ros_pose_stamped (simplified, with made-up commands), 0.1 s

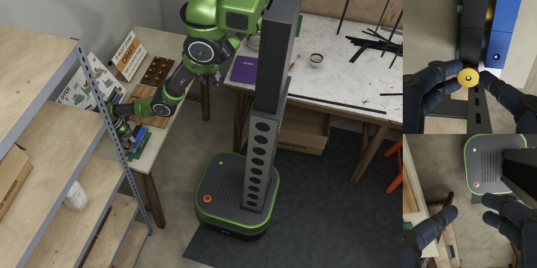R 194 -77 1051, 0 0 -100, -100 -1 0, 27, tips 0 -22 146, 12 21 147, -12 22 146. L 503 264 873, 1 0 -100, -100 -3 -1, 16, tips 0 17 145, 12 -16 147, -12 -16 146. Base. Camera -238 1089 2369, 23 -54 -81, -94 -34 -4
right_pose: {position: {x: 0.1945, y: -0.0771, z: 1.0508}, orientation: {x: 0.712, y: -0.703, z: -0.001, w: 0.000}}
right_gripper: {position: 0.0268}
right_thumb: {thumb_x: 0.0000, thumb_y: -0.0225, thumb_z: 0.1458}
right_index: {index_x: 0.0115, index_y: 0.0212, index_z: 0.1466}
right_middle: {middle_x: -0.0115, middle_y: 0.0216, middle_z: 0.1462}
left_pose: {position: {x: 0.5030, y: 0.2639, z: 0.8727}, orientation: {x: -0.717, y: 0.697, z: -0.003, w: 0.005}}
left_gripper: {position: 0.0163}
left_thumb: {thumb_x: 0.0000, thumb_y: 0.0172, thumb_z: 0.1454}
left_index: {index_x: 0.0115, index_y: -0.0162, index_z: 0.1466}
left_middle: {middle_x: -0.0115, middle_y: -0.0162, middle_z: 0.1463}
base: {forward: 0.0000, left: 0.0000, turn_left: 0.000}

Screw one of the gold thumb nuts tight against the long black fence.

right_pose: {position: {x: 0.1946, y: -0.0770, z: 1.0509}, orientation: {x: 0.712, y: -0.703, z: -0.001, w: 0.001}}
right_gripper: {position: 0.0269}
right_thumb: {thumb_x: 0.0000, thumb_y: -0.0219, thumb_z: 0.1452}
right_index: {index_x: 0.0115, index_y: 0.0208, index_z: 0.1468}
right_middle: {middle_x: -0.0115, middle_y: 0.0220, middle_z: 0.1463}
left_pose: {position: {x: 0.5033, y: 0.2653, z: 0.8732}, orientation: {x: -0.429, y: 0.903, z: 0.000, w: 0.003}}
left_gripper: {position: 0.0013}
left_thumb: {thumb_x: 0.0000, thumb_y: 0.0004, thumb_z: 0.1385}
left_index: {index_x: 0.0115, index_y: -0.0043, index_z: 0.1422}
left_middle: {middle_x: -0.0115, middle_y: -0.0055, middle_z: 0.1424}
